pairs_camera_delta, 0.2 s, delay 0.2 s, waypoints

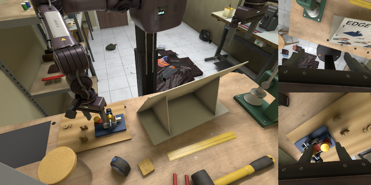R -181 110 601, 6 70 71, -98 -11 19, 60. L 411 -223 586, 6 70 71, -89 35 -28, 110. Base. Camera 1466, -6 -70 -71

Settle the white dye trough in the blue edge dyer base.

R: position x=-1 y=-17 z=-17 rotation rx=+0.2 ry=-0.5 rz=-0.5 | L: position x=+0 y=+0 z=+0 rotation rx=-0.1 ry=+0.0 rz=+0.0 | base forward=+0 left=+0 turn_left=+0.0
